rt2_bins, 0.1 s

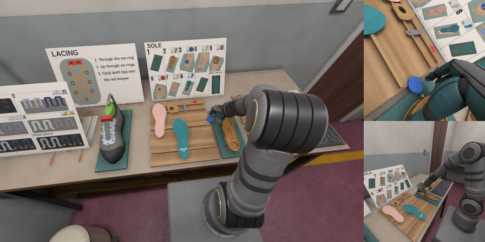R 437 -64 52, -5 -3 -100, 95 29 -6, 55, tips 13 -7 104, 13 85 105, 5 37 62. Base. Camera 12 150 647, 59 -7 -80, -12 -99 0

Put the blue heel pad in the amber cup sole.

0 127 127 126 128 129 129 81 128 128 128 128 128 128 128 128 128 128 128 128
